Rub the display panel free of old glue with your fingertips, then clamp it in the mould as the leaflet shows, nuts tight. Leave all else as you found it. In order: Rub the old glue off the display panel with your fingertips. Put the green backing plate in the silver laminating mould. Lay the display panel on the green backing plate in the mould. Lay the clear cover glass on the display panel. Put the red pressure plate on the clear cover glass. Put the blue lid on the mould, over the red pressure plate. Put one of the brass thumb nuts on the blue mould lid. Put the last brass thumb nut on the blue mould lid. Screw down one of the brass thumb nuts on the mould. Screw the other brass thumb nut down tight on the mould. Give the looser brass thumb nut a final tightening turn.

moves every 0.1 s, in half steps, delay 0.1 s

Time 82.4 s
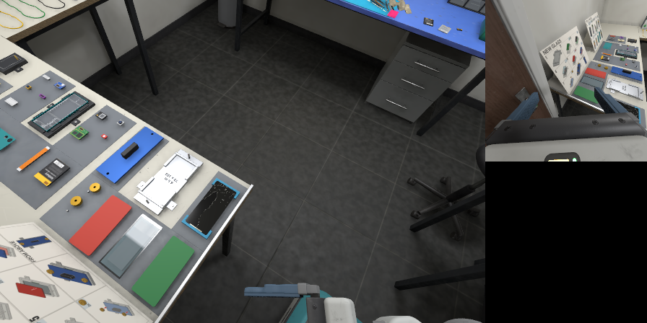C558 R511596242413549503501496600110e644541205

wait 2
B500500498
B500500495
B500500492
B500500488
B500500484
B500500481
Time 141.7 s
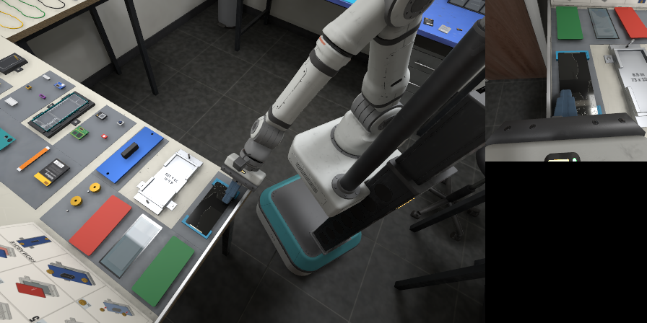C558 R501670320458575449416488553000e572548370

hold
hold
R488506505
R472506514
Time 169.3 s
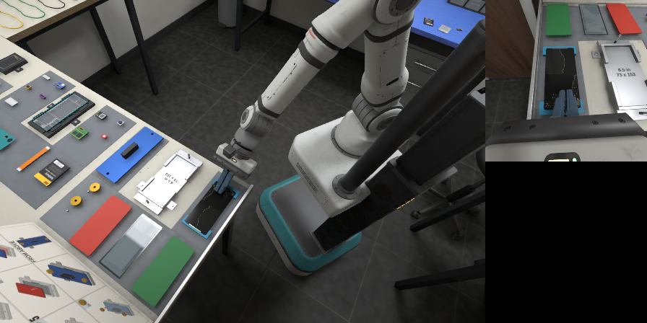C558 R495670329460575448415491551002e568549374

R460506519
R482506505
R507506490
R528504477
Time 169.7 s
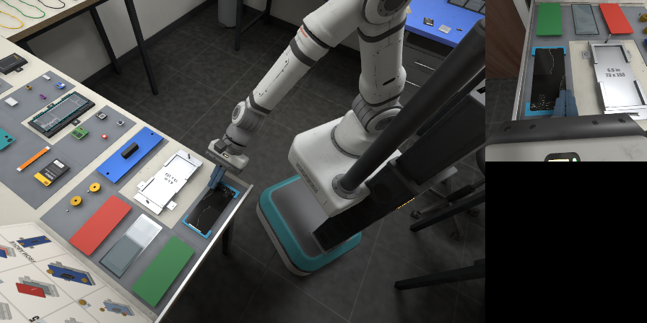C558 R490670332460576448415490552000e565550376

R539504470
R541506469
R543506472
R545506472
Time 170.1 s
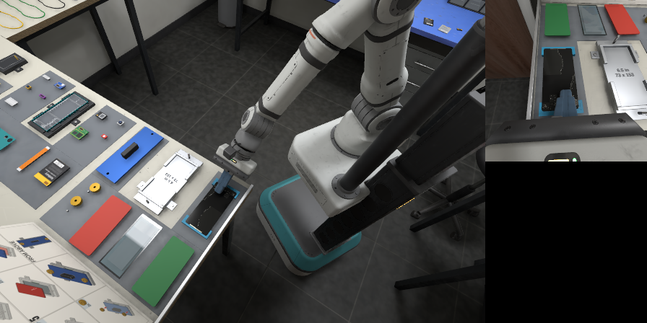C558 R496670328459575449416489552000e569549374

R545506470
R545506472
R540506473
R516506488
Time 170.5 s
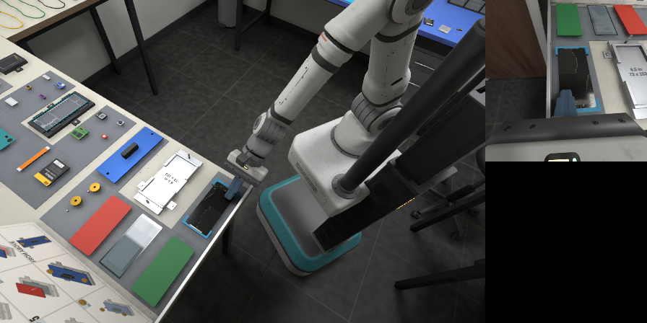C558 R503670323458575449416489553000e573547372

R488506505
R467506517
R457506522
R457506524
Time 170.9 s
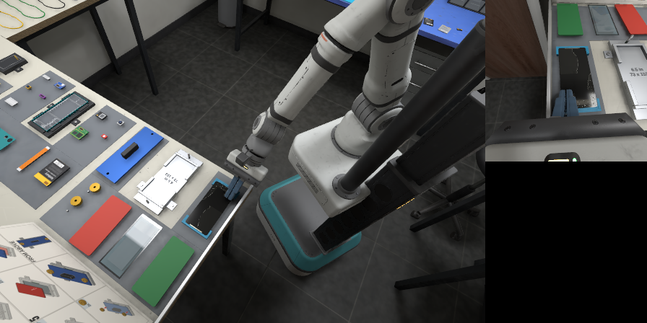C558 R502670324460575448415490552002e572547372

R452506525
R452506525
R453506523
R453506523
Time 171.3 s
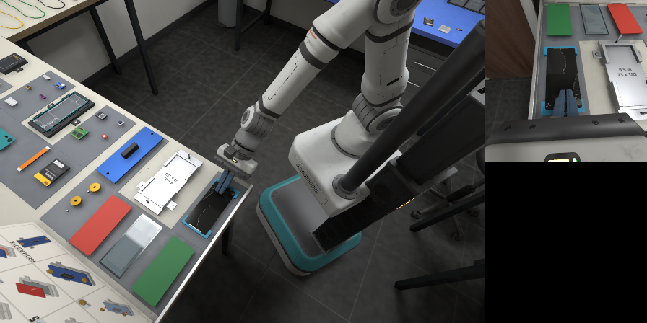C558 R495670328460576448415491551002e568549374

R457506522
R481506507
R509506490
R526504479
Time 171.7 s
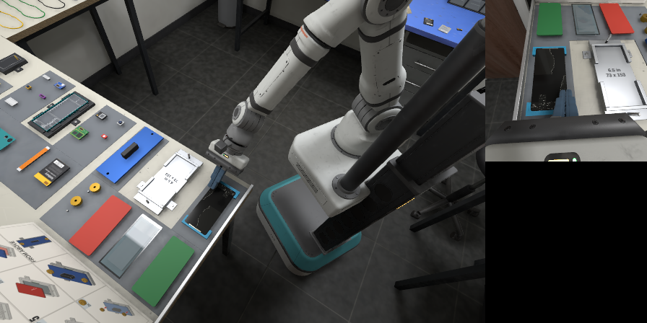C558 R490670331460576448415490552000e565550376

R536504472
R539506470
R540506473
R542506473
